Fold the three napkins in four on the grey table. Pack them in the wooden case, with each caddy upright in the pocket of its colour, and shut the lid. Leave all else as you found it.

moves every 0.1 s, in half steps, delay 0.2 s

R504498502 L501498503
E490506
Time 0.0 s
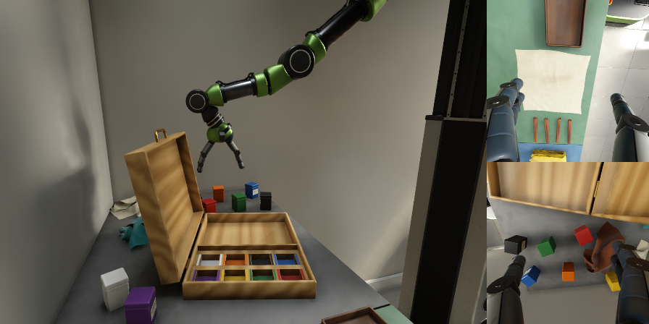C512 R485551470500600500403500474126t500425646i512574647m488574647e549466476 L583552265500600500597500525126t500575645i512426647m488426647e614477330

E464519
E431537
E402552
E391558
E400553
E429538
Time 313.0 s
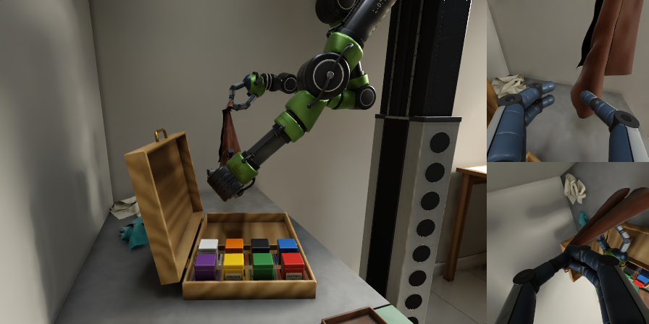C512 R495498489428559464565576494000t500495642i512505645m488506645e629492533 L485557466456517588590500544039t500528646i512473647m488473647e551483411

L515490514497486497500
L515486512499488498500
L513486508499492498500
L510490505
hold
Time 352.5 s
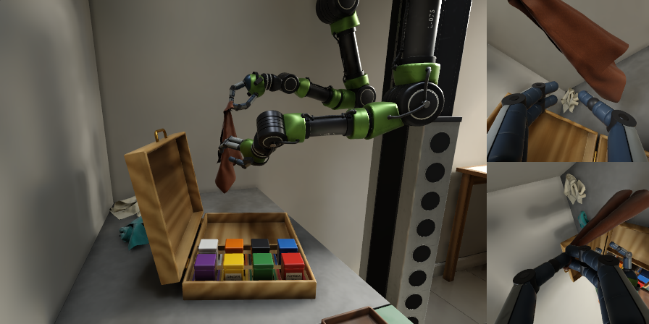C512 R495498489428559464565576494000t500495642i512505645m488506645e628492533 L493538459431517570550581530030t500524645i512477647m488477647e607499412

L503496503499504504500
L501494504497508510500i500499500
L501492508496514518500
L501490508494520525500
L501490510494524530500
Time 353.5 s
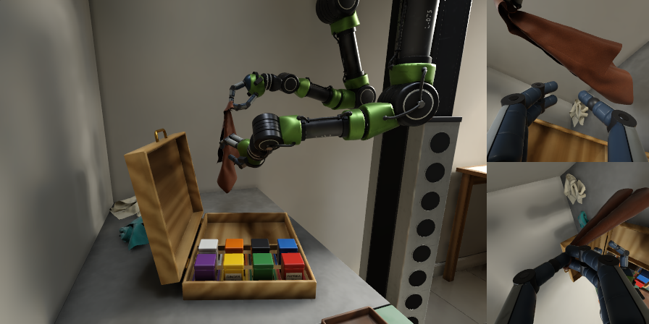C512 R495498489428559464565576494000t500495642i512505645m488506645e628492533 L493536462441507580537591519031t500525645i512476647m488477647e604499413

L503496508493526534500
L504496505493526534500
L504498505493526534500
L504498505492526532500t500501500m500499500
L504500505492526532500
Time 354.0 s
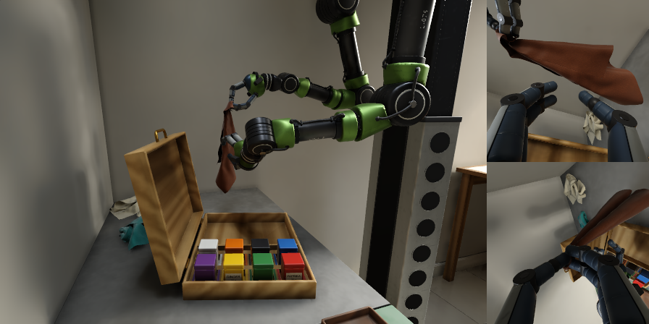C512 R495498489428559464565576494000t500495642i512505645m488506645e628492533 L493535463455499589518598510032t500525645i512476647m488476647e599499412

L506502506491524533500
L506502504491524535500
L506504504491524535500i500499500
L506504504491524535500
L506506504493524534500
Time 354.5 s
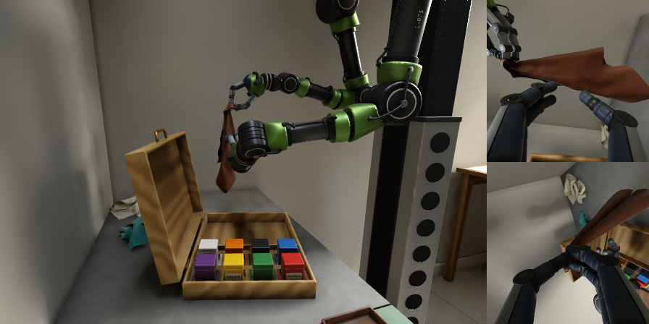C512 R495498489428559464565576494000t500495642i512505645m488506645e628492533 L494535464472495596497600504033t500526645i512476647m488475647e594498412

L506506504491524535500
L505508502491524533500t500501500m500499500
L505508502491524535500
L505510502491524535500
L503512503491524535500
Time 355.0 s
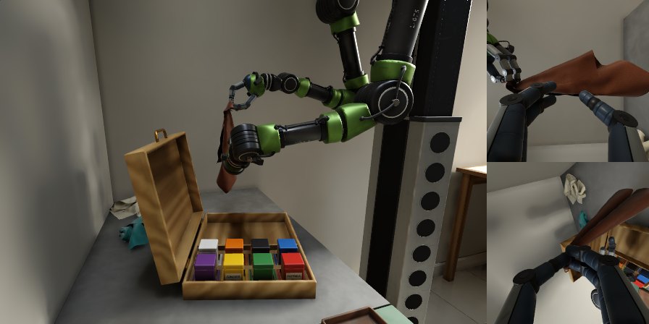C512 R495498489428559464565576494000t500495642i512505645m488506645e628492533 L495537465489496599474597501034t500526645i512475647m488475647e589498412

L503514501491524535500i500499500m500499500
L501514502491522533500
L500516500491522533500
L500516500489522536500
L500516500489522536500t500501500
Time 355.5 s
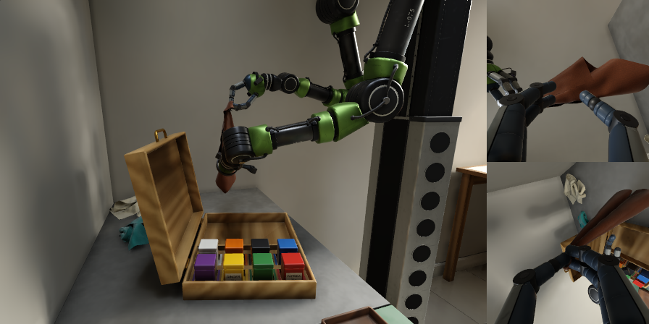C512 R495498489428559464565576494000t500495642i512505645m488506645e629492533 L496539466506501600453588502036t500527645i512474647m488474647e583497412

L497518499489522536500
L497518499489522536500
L497520499489522536500
L495518498489522534500m500499500
L495516498491518529500
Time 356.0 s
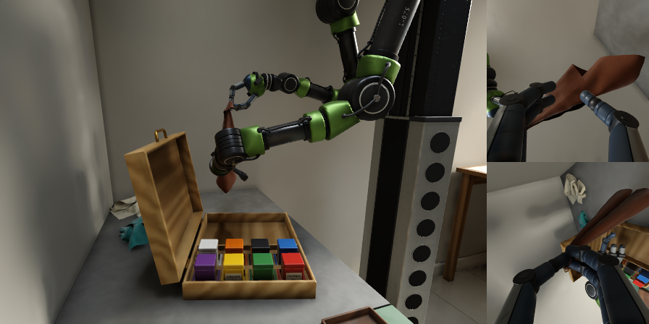C512 R495498489428559464565576494000t500495642i512505645m488506645e629492533 L496543466519510598434575505037t500528646i512474647m488474647e578495412

L495514498494514524500
L497508497495510517500
L499504498
hold
hold
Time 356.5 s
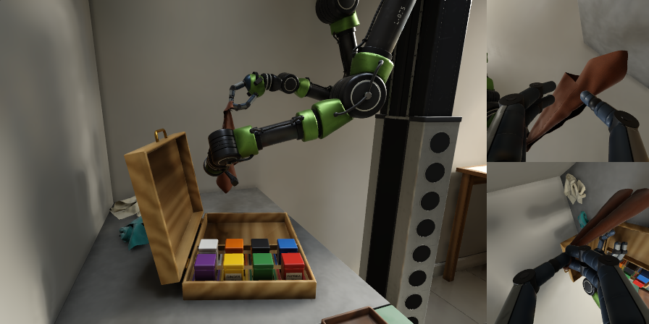C512 R495498489428559464565576494000t500495642i512505645m488506645e629492533 L494547465528519594422561511037t500528646i512474647m488473647e573494412

hold
L503496503t500502500i500498500m500499500
L505494507t500504500i500496500m500497500
L508490510m500496500
L509486514t500503500i500497499
L510484517t500504500i500496499m500496500
